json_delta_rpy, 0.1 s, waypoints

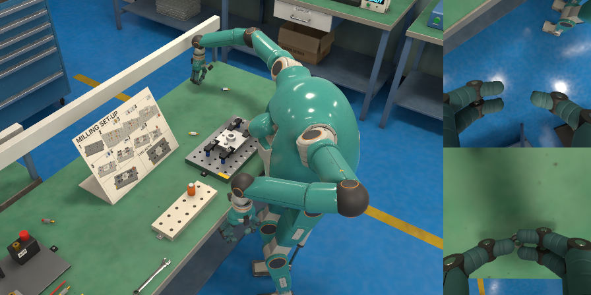R 348 -703 32, 1 0 -100, 59 81 0, 2, tips 0 -12 129, 12 7 131, -12 8 131. L 279 401 164, 1 0 -100, -95 -30 -1, 30, tips 0 24 130, 12 -23 131, -12 -23 131. Base. Camera 431 1265 1311, -8 -75 -66, -100 9 1

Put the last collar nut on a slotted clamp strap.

{"right": {"position": {"x": -92.0, "y": 89.0, "z": 70.0}, "rotation": {"roll": 0.1, "pitch": 0.0, "yaw": 0.0}, "grip": 0.00, "thumb": {"thumb_x": 0.0, "thumb_y": 2.0, "thumb_z": -1.1}, "index": {"index_x": 0.0, "index_y": -3.1, "index_z": -1.9}, "middle": {"middle_x": 0.0, "middle_y": -3.1, "middle_z": -1.9}}, "left": {"position": {"x": -0.5, "y": 0.2, "z": 0.4}, "rotation": {"roll": -0.1, "pitch": 0.7, "yaw": 0.0}, "thumb": {"thumb_x": 0.0, "thumb_y": -0.1, "thumb_z": 0.0}, "index": {"index_x": 0.0, "index_y": -0.7, "index_z": -0.1}, "middle": {"middle_x": 0.0, "middle_y": -0.3, "middle_z": 0.7}}, "base": {"forward": 0.5, "left": 0.0, "turn_left": 0.0}}
